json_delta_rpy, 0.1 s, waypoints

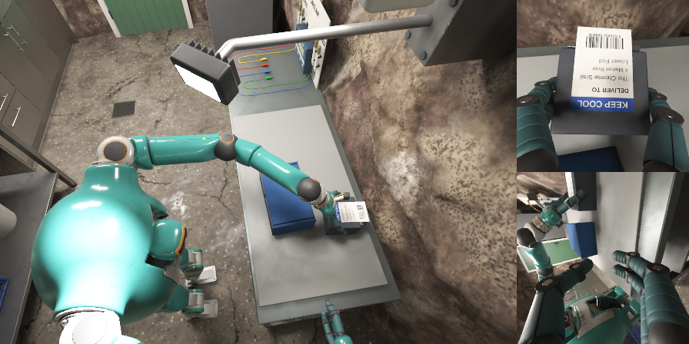R 572 -247 138, -1 86 -51, 0 -51 -86, 28, tips 0 -23 145, 12 22 147, -12 22 147. L 708 56 74, 57 -8 -82, -13 -99 1, 119, tips 0 70 147, 12 -66 147, -12 -66 146. Base. Camera 396 -277 1005, 4 51 -86, 99 -14 -3

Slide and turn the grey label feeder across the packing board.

{"right": {"position": {"x": 0.1, "y": -0.2, "z": 0.1}, "rotation": {"roll": -0.1, "pitch": 0.1, "yaw": -0.1}, "thumb": {"thumb_x": 0.0, "thumb_y": 0.0, "thumb_z": -0.1}, "index": {"index_x": 0.0, "index_y": 0.6, "index_z": 0.1}, "middle": {"middle_x": 0.0, "middle_y": 0.4, "middle_z": 0.1}}, "left": {"position": {"x": -12.3, "y": -24.5, "z": 0.0}, "rotation": {"roll": 0.3, "pitch": -0.2, "yaw": -11.5}, "grip": 0.82, "thumb": {"thumb_x": 0.0, "thumb_y": -21.4, "thumb_z": 5.4}, "index": {"index_x": 0.0, "index_y": 22.9, "index_z": 2.6}, "middle": {"middle_x": 0.0, "middle_y": 21.0, "middle_z": 3.6}}, "base": {"forward": 0.3, "left": -0.5, "turn_left": 0.0}}
